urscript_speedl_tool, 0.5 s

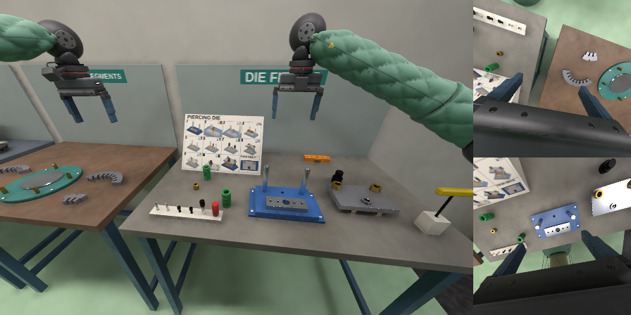R 184 129 515, 0 100 0, 99 0 -16, 110. L -466 142 518, 2 100 0, -100 2 4, 110. Base. Camera 474, 0 49 87, 100 0 0

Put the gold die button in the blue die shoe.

speedl(in_tool([0.000, 0.000, 0.000, 0.00, 0.00, 0.00]), a=5) # right
rq_move(0) # right
speedl(in_tool([0.057, 0.069, 0.059, 0.05, 0.03, -0.13]), a=5) # left
rq_move(0) # left
set_base([0.000, 0.000, 0.000])
